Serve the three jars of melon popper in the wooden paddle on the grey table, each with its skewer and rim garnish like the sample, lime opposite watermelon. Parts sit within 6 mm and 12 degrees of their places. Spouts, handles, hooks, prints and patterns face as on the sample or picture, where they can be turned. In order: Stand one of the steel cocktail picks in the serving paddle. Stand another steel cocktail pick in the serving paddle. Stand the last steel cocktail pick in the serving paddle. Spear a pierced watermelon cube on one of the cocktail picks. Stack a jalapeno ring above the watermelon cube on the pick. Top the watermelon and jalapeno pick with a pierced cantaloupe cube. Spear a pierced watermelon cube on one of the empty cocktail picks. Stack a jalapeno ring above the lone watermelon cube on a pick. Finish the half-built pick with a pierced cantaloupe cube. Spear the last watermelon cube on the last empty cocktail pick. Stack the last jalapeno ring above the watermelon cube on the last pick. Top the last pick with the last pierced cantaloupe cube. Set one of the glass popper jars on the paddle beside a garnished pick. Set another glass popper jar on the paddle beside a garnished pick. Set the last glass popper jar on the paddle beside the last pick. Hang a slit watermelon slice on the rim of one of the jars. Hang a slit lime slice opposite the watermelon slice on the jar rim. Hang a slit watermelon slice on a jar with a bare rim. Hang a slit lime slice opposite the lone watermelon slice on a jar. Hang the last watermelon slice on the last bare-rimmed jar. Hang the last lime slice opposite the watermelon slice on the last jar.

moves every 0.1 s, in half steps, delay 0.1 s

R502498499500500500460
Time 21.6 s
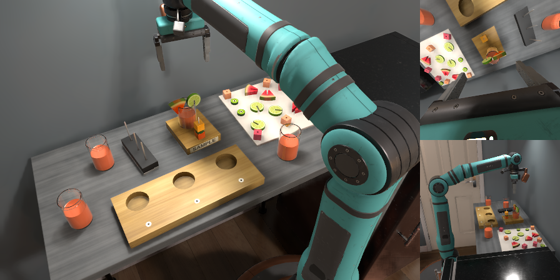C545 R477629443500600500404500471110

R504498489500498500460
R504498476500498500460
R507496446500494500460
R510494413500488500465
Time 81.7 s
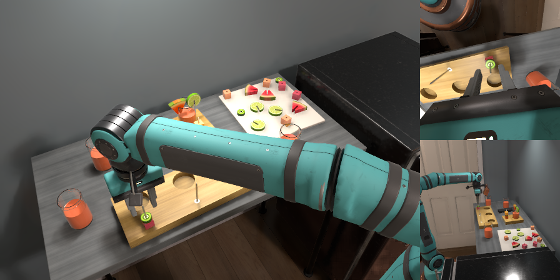C545 R454666356499600499412499452038

R536452529500496500500
R564478556500496500500
R589498580502494499500
R612512600502494499500
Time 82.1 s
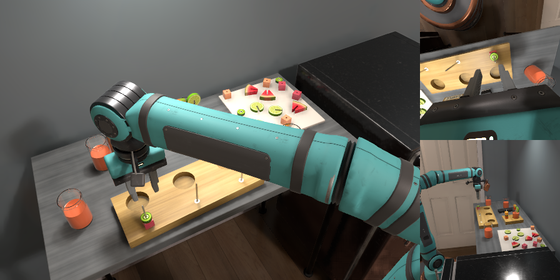C545 R458657360499600499413499451038

R623520610502492499500
R630526615500492500500
R633528616500492500500
R634530618502490499500
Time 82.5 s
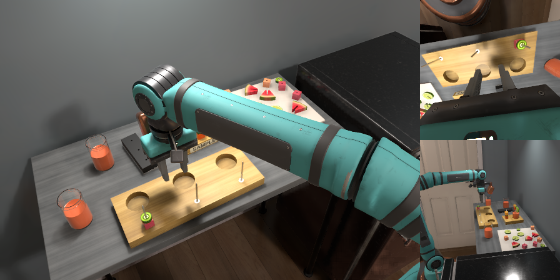C545 R474659376499600499415499448038

R634530618502490499500
R634530618502490499500
R634530620502490499500
R633530621502490499500
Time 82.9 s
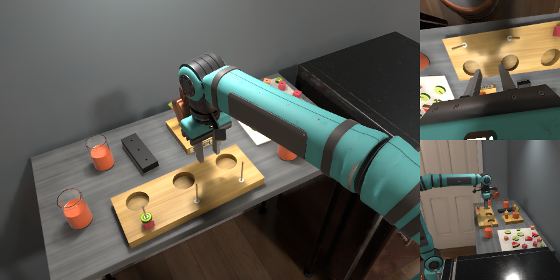C545 R494664393499600498417498444038

R634530620502490499500
R634532618502490499500
R634532620504490498500
R634530618503492496500
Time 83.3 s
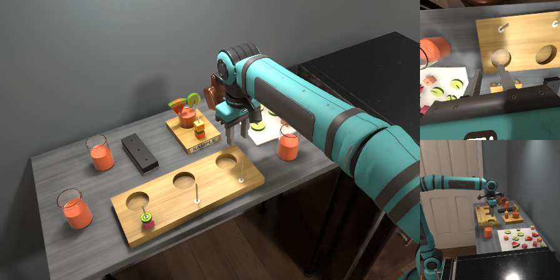C545 R513668412499600498420498440038

R632530619501492497500
R631530617501492497500
R627530614
R615526603502494499500
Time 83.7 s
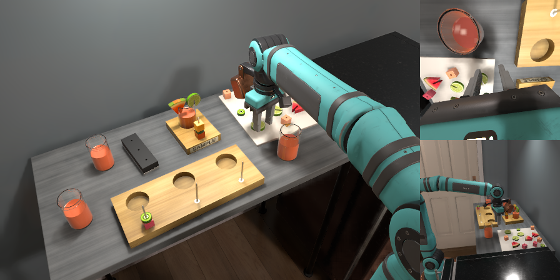C545 R532673429499600499423498436038

R599522588
R576518568502496499500
R554512548
R532506529
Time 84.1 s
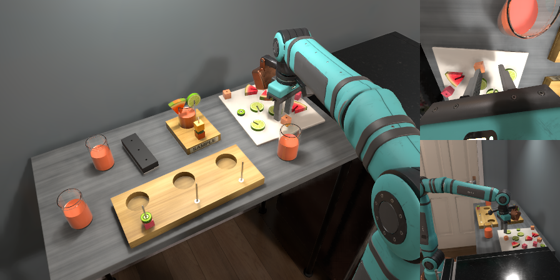C545 R548677444499600499425498434038

hold
R506500504
hold
hold
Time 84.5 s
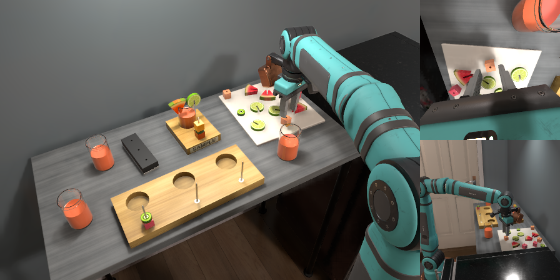C545 R552678448499600499425499434038

hold
hold
hold
R499498498
R496498497
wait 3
